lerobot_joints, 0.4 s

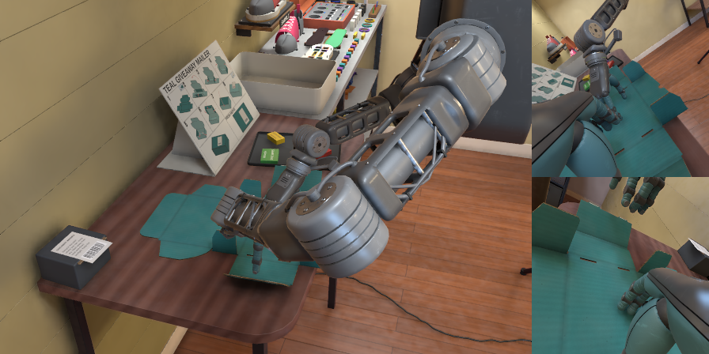R joints 12 28 -53 99 35 -47 -14, 393 -24 857, 0 1 -100, 49 87 1, 67, tips 15 8 124, 21 89 126, 4 91 125, -12 91 122. L joints 52 67 -90 109 108 -36 -70, 378 195 951, 1 -11 -99, -5 99 -11, 96, tips 15 12 123, 21 -106 124, 4 -105 125, -12 -104 122. Torso joints 610. Base. Camera 71 1099 1741, 26 -80 -54, -95 -30 -2
{"right_j1.pos": 11.9, "right_j2.pos": 28.4, "right_j3.pos": -52.6, "right_j4.pos": 98.8, "right_j5.pos": 35.4, "right_j6.pos": -47.1, "right_j7.pos": -14.3, "right_grip.pos": 70, "right_thumb_x.pos": 14.5, "right_thumb_y.pos": 8.0, "right_thumb_z.pos": 123.9, "right_index_x.pos": 20.8, "right_index_y.pos": 88.8, "right_index_z.pos": 125.6, "right_middle_x.pos": 4.1, "right_middle_y.pos": 90.9, "right_middle_z.pos": 124.8, "right_ring_x.pos": -12.3, "right_ring_y.pos": 91.2, "right_ring_z.pos": 121.7, "left_j1.pos": 51.7, "left_j2.pos": 66.6, "left_j3.pos": -89.7, "left_j4.pos": 109.0, "left_j5.pos": 108.0, "left_j6.pos": -35.6, "left_j7.pos": -69.8, "left_grip.pos": 100, "left_thumb_x.pos": 15.3, "left_thumb_y.pos": 11.6, "left_thumb_z.pos": 123.2, "left_index_x.pos": 20.7, "left_index_y.pos": -105.7, "left_index_z.pos": 124.2, "left_middle_x.pos": 4.0, "left_middle_y.pos": -104.7, "left_middle_z.pos": 125.2, "left_ring_x.pos": -12.2, "left_ring_y.pos": -104.0, "left_ring_z.pos": 122.1, "t1.pos": 609.7, "forward.pos": 0.0, "left.pos": 0.0, "turn_left.pos": 0.0}

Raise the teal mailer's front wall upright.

{"right_j1.pos": 10.8, "right_j2.pos": 29.0, "right_j3.pos": -52.9, "right_j4.pos": 97.5, "right_j5.pos": 36.0, "right_j6.pos": -44.6, "right_j7.pos": -15.6, "right_grip.pos": 74, "right_thumb_x.pos": 15.5, "right_thumb_y.pos": 3.7, "right_thumb_z.pos": 124.3, "right_index_x.pos": 20.8, "right_index_y.pos": 89.7, "right_index_z.pos": 125.6, "right_middle_x.pos": 4.1, "right_middle_y.pos": 89.6, "right_middle_z.pos": 125.9, "right_ring_x.pos": -12.3, "right_ring_y.pos": 91.8, "right_ring_z.pos": 121.8, "left_j1.pos": 51.7, "left_j2.pos": 68.1, "left_j3.pos": -92.7, "left_j4.pos": 115.6, "left_j5.pos": 95.3, "left_j6.pos": -29.2, "left_j7.pos": -60.3, "left_grip.pos": 72, "left_thumb_x.pos": 14.9, "left_thumb_y.pos": -5.9, "left_thumb_z.pos": 124.4, "left_index_x.pos": 20.6, "left_index_y.pos": -88.9, "left_index_z.pos": 125.7, "left_middle_x.pos": 4.1, "left_middle_y.pos": -87.3, "left_middle_z.pos": 125.4, "left_ring_x.pos": -12.2, "left_ring_y.pos": -88.2, "left_ring_z.pos": 121.6, "t1.pos": 608.7, "forward.pos": 0.0, "left.pos": -0.1, "turn_left.pos": 0.0}
